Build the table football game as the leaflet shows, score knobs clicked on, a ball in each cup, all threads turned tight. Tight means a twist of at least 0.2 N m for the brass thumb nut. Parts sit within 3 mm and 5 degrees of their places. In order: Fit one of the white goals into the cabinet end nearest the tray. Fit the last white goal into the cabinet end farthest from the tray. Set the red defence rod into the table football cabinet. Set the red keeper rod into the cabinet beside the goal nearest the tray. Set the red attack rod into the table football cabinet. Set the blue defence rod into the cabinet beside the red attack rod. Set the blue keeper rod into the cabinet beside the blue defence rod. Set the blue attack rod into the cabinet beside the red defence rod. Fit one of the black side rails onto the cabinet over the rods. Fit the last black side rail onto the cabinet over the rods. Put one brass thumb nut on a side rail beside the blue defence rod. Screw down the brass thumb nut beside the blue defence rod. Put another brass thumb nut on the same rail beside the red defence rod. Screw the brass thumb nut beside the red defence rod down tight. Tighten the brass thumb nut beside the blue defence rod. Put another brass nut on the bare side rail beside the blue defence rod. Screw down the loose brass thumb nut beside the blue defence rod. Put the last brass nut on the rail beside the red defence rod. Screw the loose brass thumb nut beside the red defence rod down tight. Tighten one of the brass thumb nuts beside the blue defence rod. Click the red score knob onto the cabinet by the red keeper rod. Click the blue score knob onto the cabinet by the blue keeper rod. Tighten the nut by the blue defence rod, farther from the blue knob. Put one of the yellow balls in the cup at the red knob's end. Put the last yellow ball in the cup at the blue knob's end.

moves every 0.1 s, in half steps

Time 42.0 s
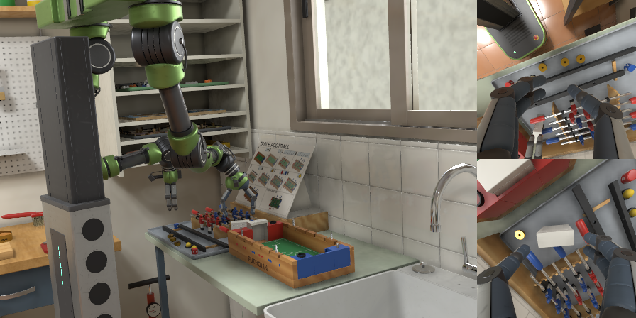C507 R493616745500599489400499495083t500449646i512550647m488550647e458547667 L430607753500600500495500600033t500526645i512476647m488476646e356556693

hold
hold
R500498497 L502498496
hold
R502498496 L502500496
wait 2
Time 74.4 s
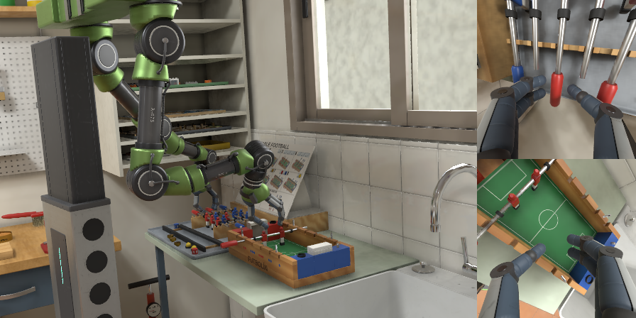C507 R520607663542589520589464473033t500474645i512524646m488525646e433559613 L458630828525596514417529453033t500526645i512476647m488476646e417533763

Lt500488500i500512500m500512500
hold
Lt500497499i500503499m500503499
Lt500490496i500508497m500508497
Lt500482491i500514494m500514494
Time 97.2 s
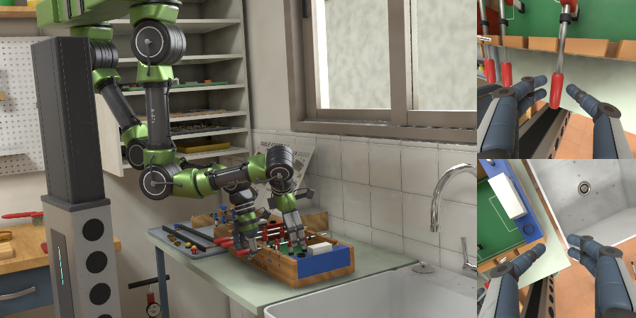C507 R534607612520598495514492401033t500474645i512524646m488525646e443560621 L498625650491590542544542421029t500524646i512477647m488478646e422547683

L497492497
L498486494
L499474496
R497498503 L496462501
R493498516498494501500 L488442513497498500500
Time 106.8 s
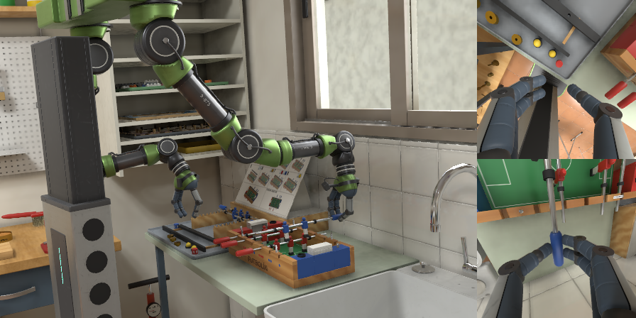C507 R577610677481594528459466584011t500486644i512515646m488515646e500542642 L449607714500600500586500449033t500526646i512475647m488475646e351555697

R515568484497490497500
R503548495
R497526500
hold
hold
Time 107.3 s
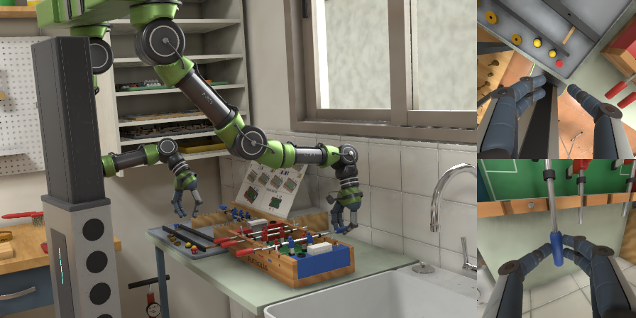C507 R578619676481594527456467583011t500486644i512515646m488515646e503539643 L449607714500600500586500449033t500526646i512475647m488475646e351555697

R497498500
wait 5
R496496501
hold
R496498501
hold
hold
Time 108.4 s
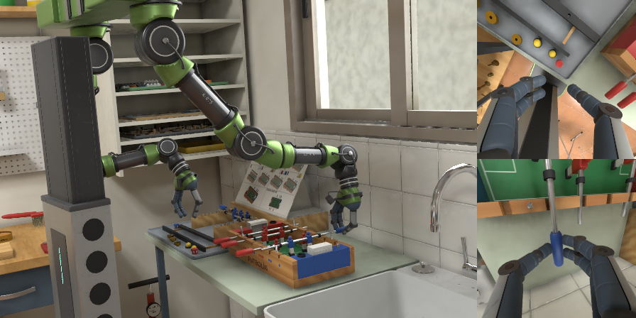C507 R578619676482594527456467584011t500486644i512515646m488515646e503540643 L449607714500600500586500449033t500526646i512475647m488475646e351555697

R496500501498500504500t500518493i500480490m500481491
R496504501497500505500
R496508501497500505500
R497510500497500503500
R496514498
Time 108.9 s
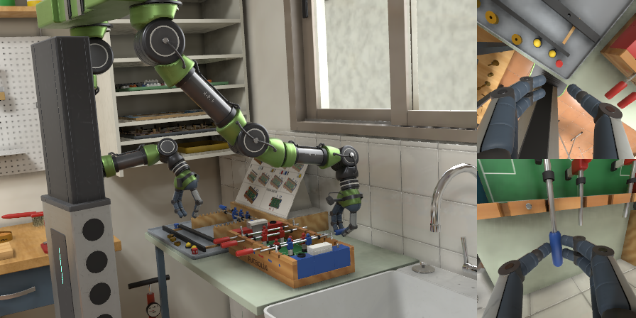C507 R577621677479594526457467584012t500485645i512514645m488514645e505537644 L449607714500600500586500449033t500526646i512475647m488475646e351555697

R497514500t500521490i500482492m500483493
R497514500
R497510500
R497508500
hold
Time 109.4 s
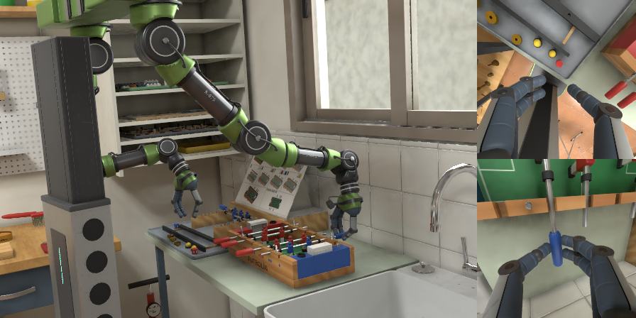C507 R577624677479594525457468584012t500485645i512514645m488514645e507536645 L449607714500600500586500449033t500526646i512475647m488475646e351555697

R497502500
hold
hold
hold
Rt500511496i500491497m500491497
Rt500500501i500499500m500499500
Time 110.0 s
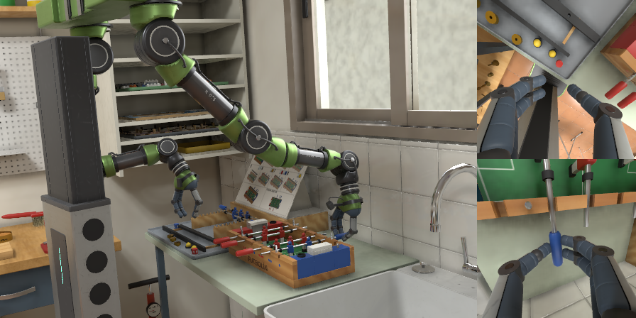C507 R577625677479594525457468584012t500485645i512514645m488514645e507536645 L449607714500600500586500449033t500526646i512475647m488475646e351555697

Rt500498500i500501500m500501500
Rt500498500i500503500m500503500
Rt500497499i500504500m500504500
Rt500494499i500506500m500506500
Rm500505501
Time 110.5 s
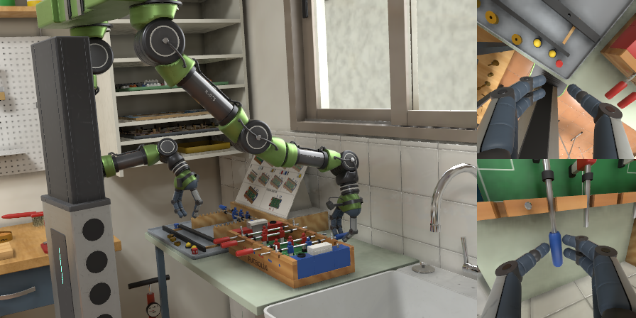C507 R577625677479594525457468584021t500480645i512518646m488519645e507536645 L449607714500600500586500449033t500526646i512475647m488475646e351555697

Rt500496500i500504501
Rm500502501
Ri500502501
Ri500501500m500501500
R499496498m500501500
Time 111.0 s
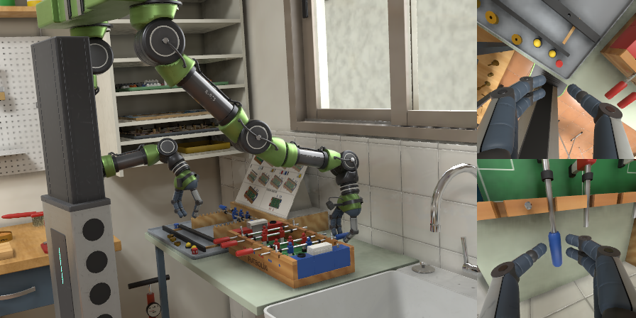C507 R577625677479594525457468584029t500476645i512522647m488522646e507536645 L449607714500600500586500449033t500526646i512475647m488475646e351555697

R499494498
R499488496
R499478496
R499468496
R491452505500502500500
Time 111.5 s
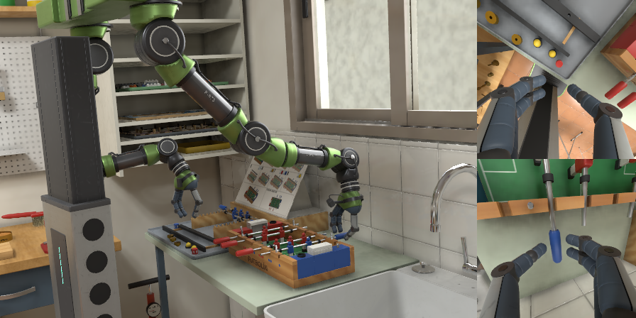C507 R578622676479594525457468584029t500476645i512523647m488523646e506537644 L449607714500600500586500449033t500526646i512475647m488475646e351555697

R482438518503510500500
R463432540506522500500t500498500i500502500m500502500
R443438562507534502500
R424450581507544502500
R416464593508548501500
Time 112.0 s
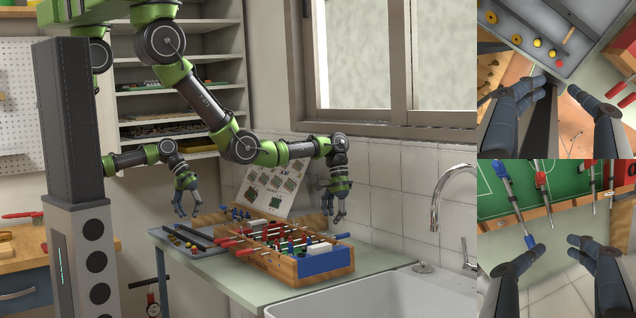C507 R570609686484593532472465589033t500474645i512524647m488524647e497543644 L449607714500600500586500449033t500526646i512475647m488475646e351555697

R412476597510552499500
R412484597511552501500
R412490597511552501500
R412494597510552499500
R410496598510554497500
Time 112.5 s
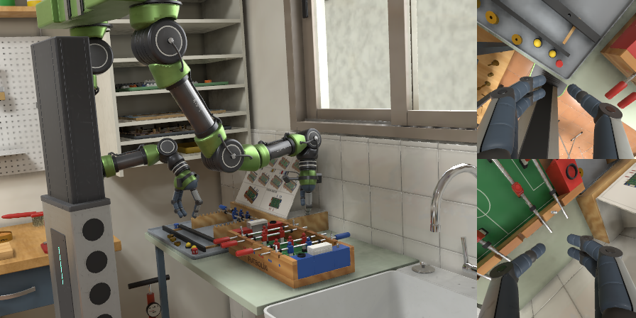C507 R551606707499591542507458591033t500474645i512525647m488525647e484549647 L449607714500600500586500449033t500526646i512475647m488475646e351555697

R410498598510554497500
R410498598510554497500
R410498598510554497500
R410502598509554495500
R412506597509554495500
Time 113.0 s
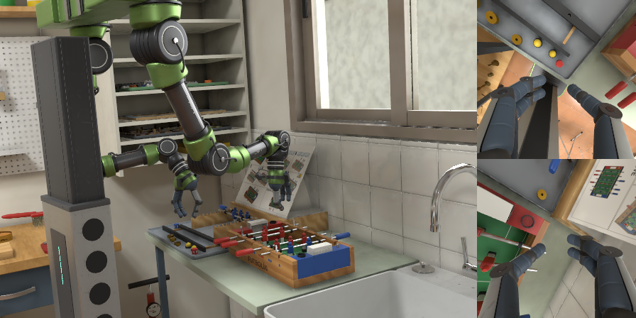C507 R532605729520588544541452578033t500474645i512525647m488525647e474551651 L449607714500600500586500449033t500526646i512475647m488475646e351555697

R413508598508554494500
R413512598508554494500
R412520597506552492500
R413530595506550492500
R424540583506546492500
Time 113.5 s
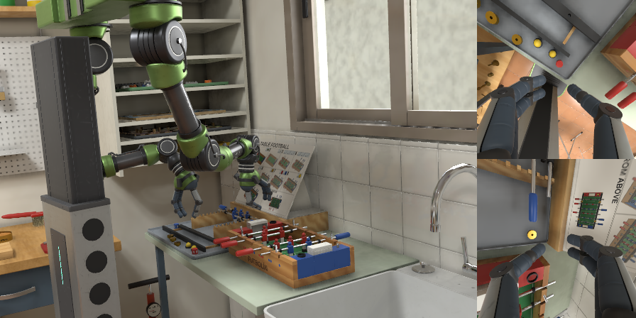C507 R514609750541584535564446554033t500474645i512525647m488525647e467549661 L449607715500600500586500449033t500526646i512475647m488475646e351555697

R439552568505538493500
R458554544505526496500
R478546521
R491530505
R499514498
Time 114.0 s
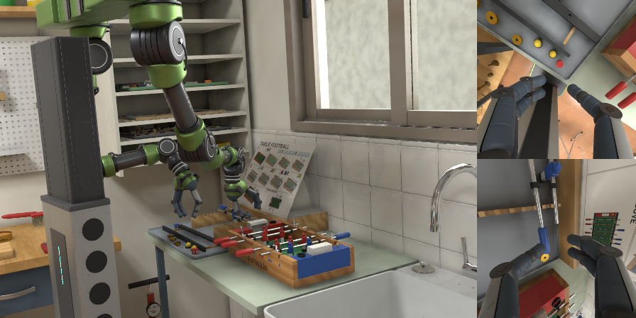C507 R506619760550582529571442540033t500474645i512525647m488525647e465544671 L448607715500600500586499449033t500526646i512475647m488475646e351555697

hold
hold
hold
hold
hold
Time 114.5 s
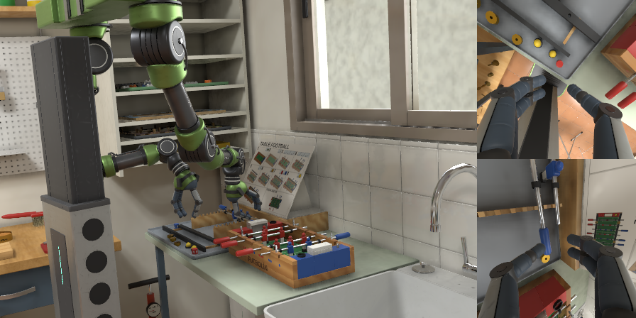C507 R506620760550582529571442540033t500474645i512525647m488525647e465543671 L448607715500600500586500449033t500526646i512475647m488475646e351555697

hold
hold
hold
R500500494
hold
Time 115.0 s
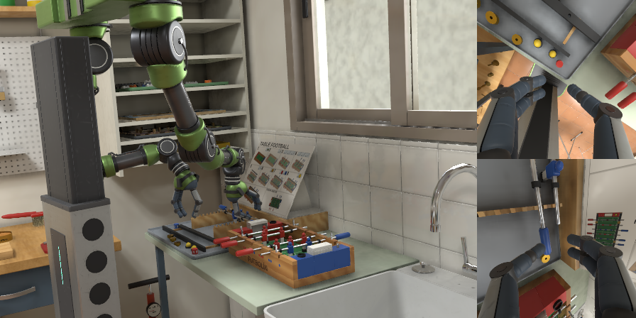C507 R506620760550582529571442540033t500474645i512525647m488525647e465543671 L449607715500600500586500449033t500526646i512475647m488475646e351555697

hold
R500498497
hold
hold
hold
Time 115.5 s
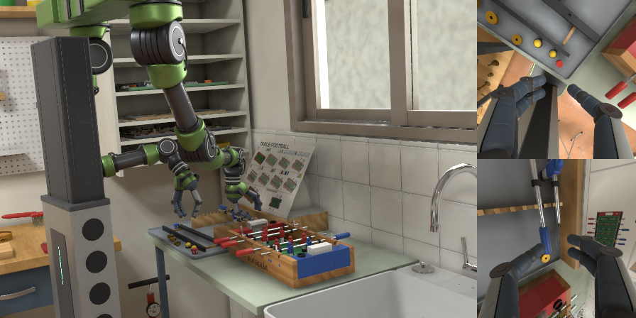C507 R506620760550582529571442540033t500474645i512525647m488525647e465544670 L449607715500600500586500449033t500526646i512475647m488475646e351555697

hold
R500500497
R500510497
R500520497
R500536497
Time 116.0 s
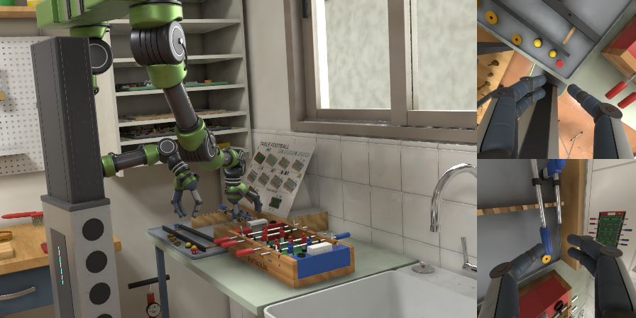C507 R506622759550582529571442540033t500474645i512525647m488525647e465543671 L449607715500600500586500449033t500526646i512475647m488475646e351555697

R500544500500500500500
R499542498
R499532498
hold
R500506497
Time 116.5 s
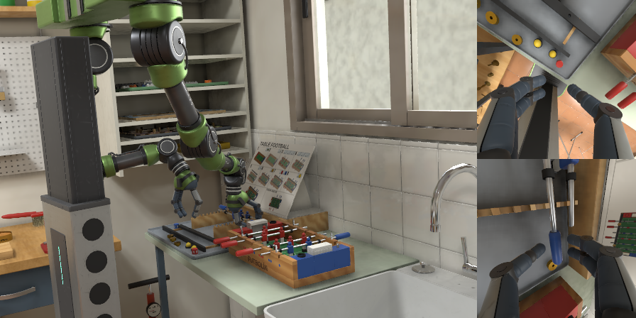C507 R506630760550582529571442540033t500474645i512525647m488525647e466540675 L449607715500600500586500449033t500526646i512475647m488475646e351555697

hold
Rt500503500i500496500m500496500
Rt500511500i500488500m500488500
Rt500511500i500488500
Rt500502500i500498500m500498500
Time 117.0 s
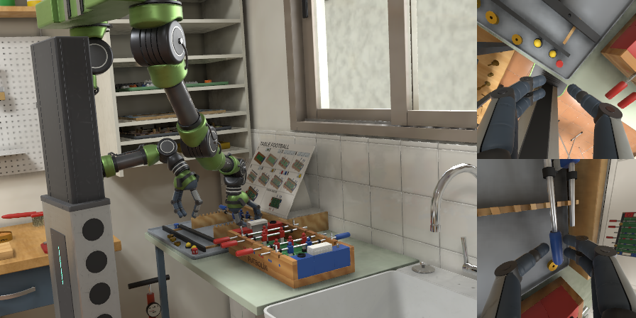C507 R506630760550582529571442540017t500482645i512516647m488516647e467540675 L449607715500600500586500449033t500526646i512475647m488475646e351555697

Rt500508496i500493497m500493497
Rt500517492i500487494m500487494
Rt500523489i500481492m500481492
hold
Rt500520491
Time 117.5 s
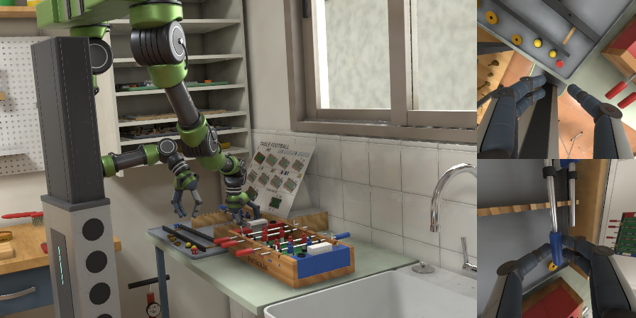C507 R506630760550582529571442540012t500485643i512514646m488514646e467540675 L449607715500600500586500449033t500526646i512475647m488475646e351555697

hold
hold
hold
R499482498
R500464497
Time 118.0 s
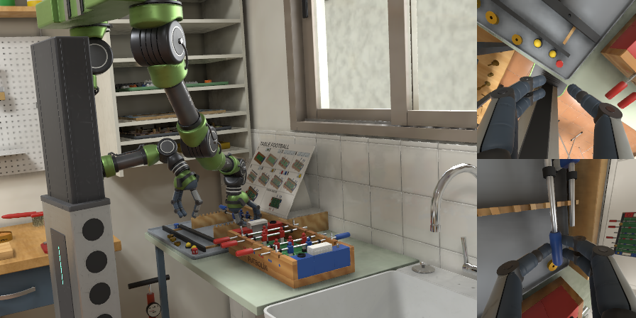C507 R506630760550582529571442541012t500485643i512514646m488514646e467540675 L449607715500600500586500449033t500526646i512475647m488475646e351555697

R503438495500498500500
R510418484500494500500
R525404465498486501500
R541400446500478503500
R558412427498468504500
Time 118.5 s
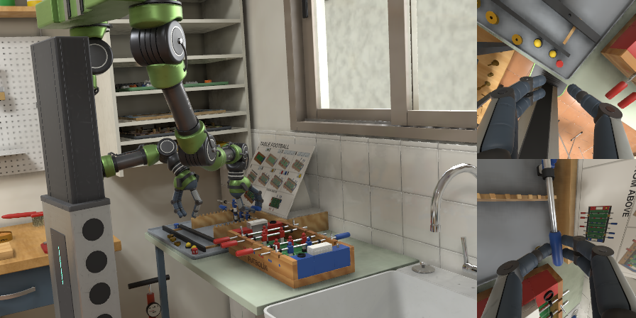C507 R510613755547582532568443546012t500485643i512514646m488514646e466547665 L448607715500600500586499449033t500526646i512475647m488475646e351555697

R569428412498462504500
R577448403497458503500
R582460399498456501500
R582472396498454501500
R582480396500452500500
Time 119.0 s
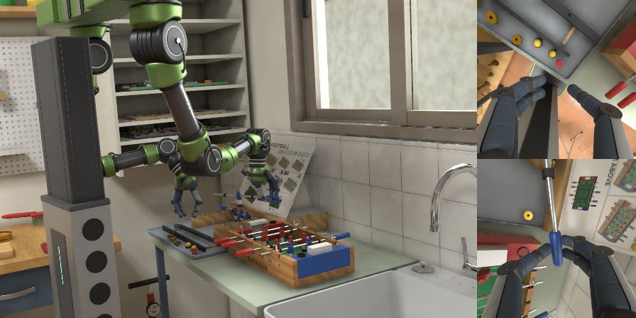C507 R526602736533584543552445566011t500485643i512514646m488514646e469552651 L449607715500600500586499449033t500526646i512475647m488475646e351555697

R582488396498452501500
R584494395497452503500
R584498395497452503500
R584498395494452502500
R583498397494452502500
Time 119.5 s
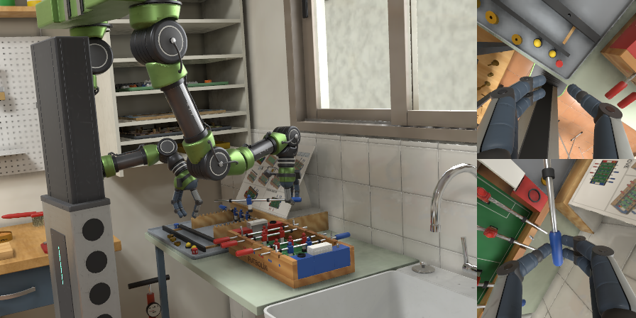C507 R544600713514585551526447581011t500485643i512514646m488514646e476553643 L449607714500600500586500449033t500526646i512475647m488475646e351555697

R583498397491452502500
R583498397491452502500
R582500396490452501500
R582504399490452501500
R582508399492452499500
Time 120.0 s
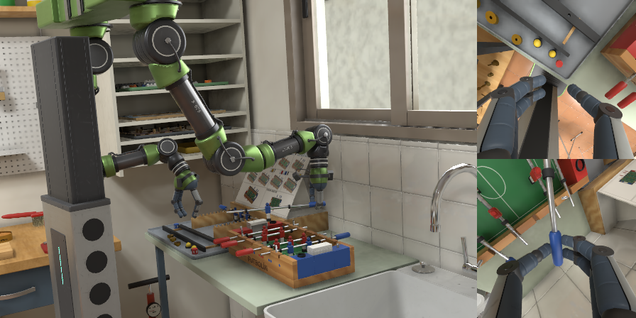C507 R562601691495588547496453588011t500485643i512514646m488514645e488549640 L449607714500600500586500449033t500526646i512475647m488475646e351555697

R582514399492454499500
R580520400494454500500
R576534404494456500500
R571546411496458498500
R554560428495468497500
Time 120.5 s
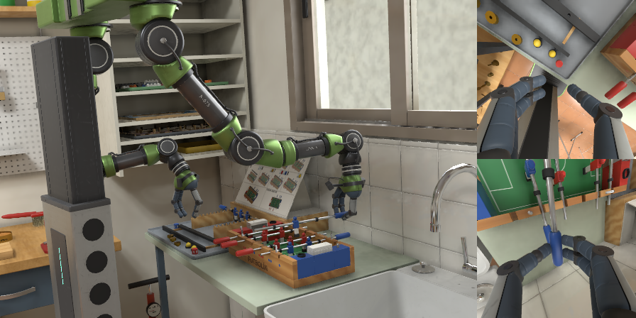C507 R579607670480590539467456583011t500485643i512514646m488514646e503541637 L449607714500600500586500449033t500526646i512475647m488475646e351555697

R537566450496478498500
R516558476497488497500
R503542492499494498500
R499522498
R497510500
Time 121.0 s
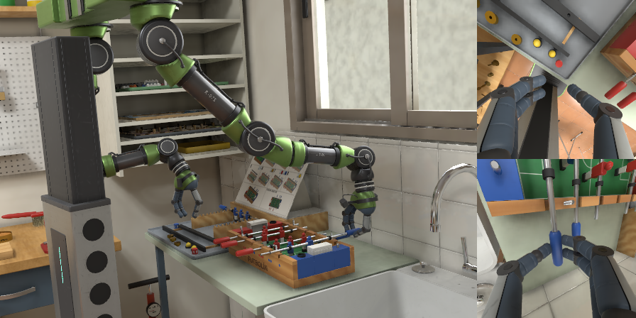C507 R584618664476590536457457580011t500485643i512514646m488514646e510536636 L449607714500600500586500449033t500526646i512475647m488475646e351555697

hold
hold
Rt500519492i500481492
hold
hold
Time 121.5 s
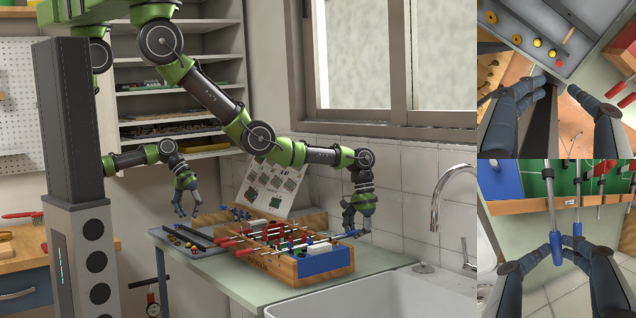C507 R585619664477591536457458580012t500485644i512514646m488514645e510536636 L449607714500600500586500449033t500526646i512475647m488475646e351555697

hold
hold
R494496502
hold
hold
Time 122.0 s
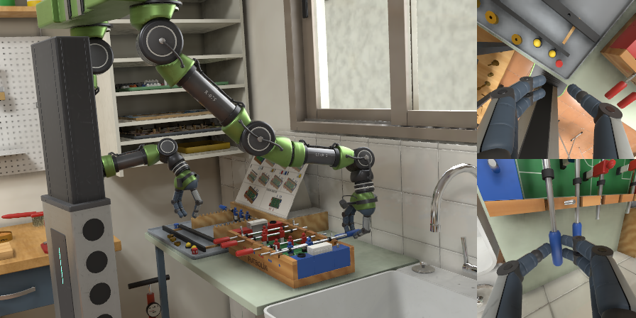C507 R584619664477591535457458580012t500485644i512514646m488514645e510536636 L449607714500600500586500449033t500526646i512475647m488475646e351555697

hold
hold
R497502503502500506500
R495506504505498512500
R497508503
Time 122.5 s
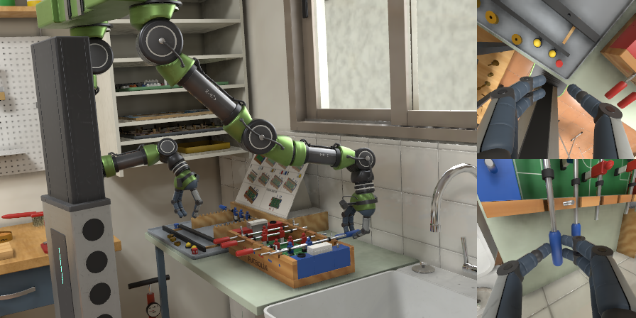C507 R584620664474589536458456579012t500485644i512514646m488514645e512534637 L449607714500600500586500449033t500526646i512475647m488475646e351555697

R496510501
R497512500501500502500
R497514500
R497512500
R494510500
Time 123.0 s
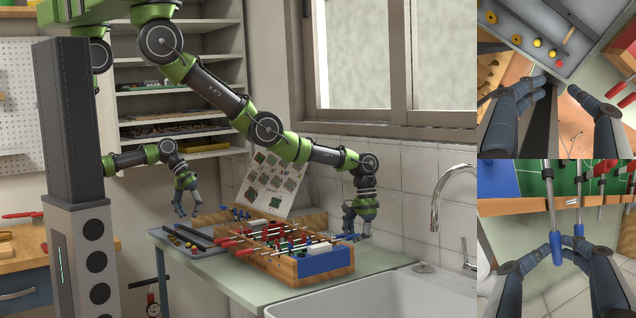C507 R584623665472588538459453578012t500485644i512514646m488514645e516529637 L449607714500600500586500449033t500526646i512475647m488475646e351555697

R494508500
R497504500
hold
hold
hold
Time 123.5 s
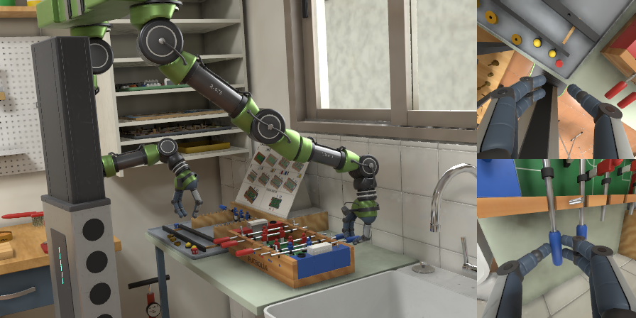C507 R584624665472588538459453578012t500485644i512513646m488514645e518528638 L449607714500600500586500449033t500526646i512475647m488475646e351555697

hold
hold
hold
hold
hold
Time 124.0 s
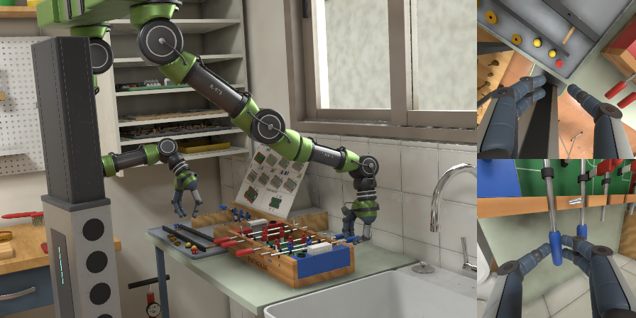C507 R584624665472588538459453579012t500485644i512513646m488514645e518528638 L449607714500600500586500449033t500526646i512475647m488475646e351555697

hold
hold
hold
hold
hold
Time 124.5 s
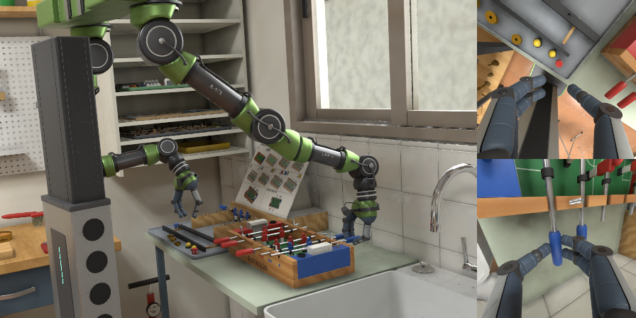C507 R584624665472588538459453579012t500485644i512513646m488514645e517528638 L449607714500600500586500449033t500526646i512475647m488475646e351555697

hold
hold
hold
hold
hold
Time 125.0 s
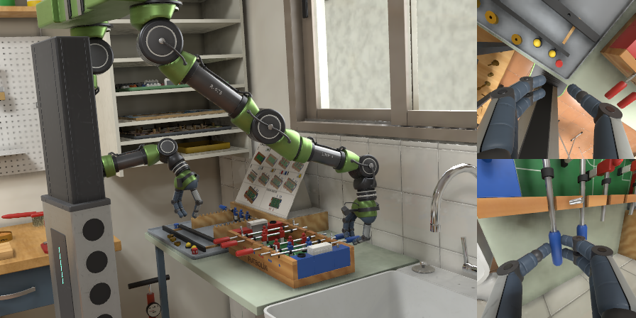C507 R584624665472588538459453579012t500485644i512513646m488514645e517528638 L449607714500600500586500449033t500526646i512475647m488475646e351555697

hold
Rt500511496i500490496m500490497 L500500516499496498500
Rt500501500i500499500m500499500 L503500534499492496500
Rt500499500i500501500m500501500 L509502560496486493500
R497496500t500498500i500503500m500503500 L513502583497480490500
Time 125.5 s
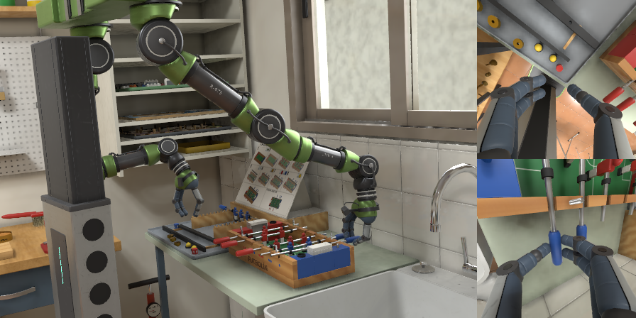C507 R584624665472588538459453579015t500483645i512515646m488515646e518528638 L450607719502600499588497452033t500526646i512475647m488475646e353555695

R499492498t500497500i500504500m500504500 L519504605494474487500
R499484496t500495500i500507500m500506500 L522502621494470484500
R499474496t500494500 L521504629494468484500
R497464497499500498500m500504500 L522504631496468483500
R493458501492502494500t500498500i500502500 L522504631497468481500
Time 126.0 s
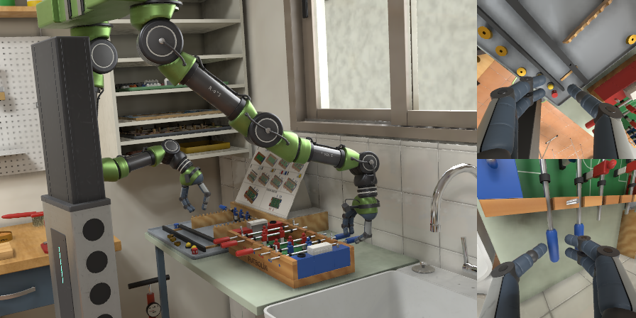C507 R585621664472588537459454579028t500476645i512521646m488521646e515531637 L455608744514599495595485472033t500526646i512475647m488475646e366558693

R487454503481502487500m500502500 L522504631497466481500
R477450507469502479500i500501500 L521504629499466483500
R472448508458502470500 L521504629499466483500
R468450509456502467500 L521504629500468482500
R471456506457502468500 L521504629503468482500
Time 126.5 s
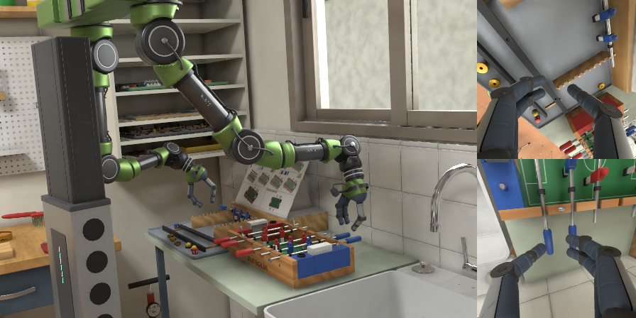C507 R581611665488598517455479587030t500476645i512523646m488523646e500543639 L461609772528596498596472497033t500526646i512475647m488475646e378560703

R478466505466502476500 L523504628503468482500
R485478505476500484500 L524504627503468482500
R493488501 L526504625503466482500
L524506627504466483500
R499498498499500498500 L524508627506466482500
